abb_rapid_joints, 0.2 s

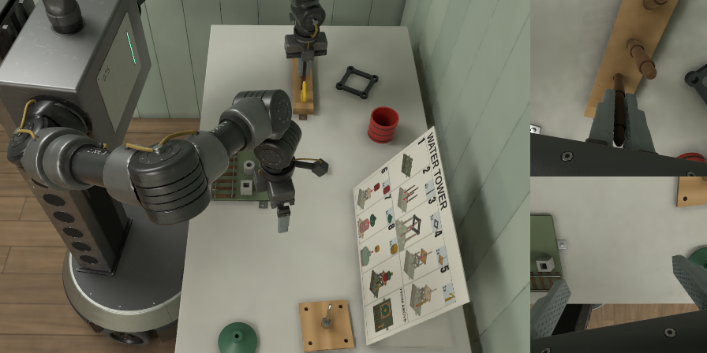R joints 121 27 -116 107 -71 23 147, 510 -210 992, 0 0 -100, 35 -94 0, 110. L joints 108 41 -124 103 -65 8 75, 519 333 860, 0 0 -100, 97 26 0, 10. Torso joints 674. Base. Camera 582 -835 1989, -9 57 -82, 99 14 0
T_ROB_R: MoveAbsJ [121.2,26.7,-116.3,107.1,-71.1,23.1,147.4], vmax, fine, tool0;
T_ROB_R: g_MoveTo 110.0;
T_ROB_L: MoveAbsJ [108.1,40.7,-124.5,103.2,-65.1,8.1,75.2], vmax, fine, tool0;
T_ROB_L: g_MoveTo 9.9;
Set_torso [674.2];
Set_base [0.0,0.0,0.0];

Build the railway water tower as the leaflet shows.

T_ROB_R: MoveAbsJ [121.3,26.7,-116.3,107.2,-71.1,23.1,147.4], vmax, fine, tool0;
T_ROB_L: MoveAbsJ [111.0,41.3,-123.3,105.3,-67.5,9.9,76.4], vmax, fine, tool0;
T_ROB_L: g_MoveTo 0.0;
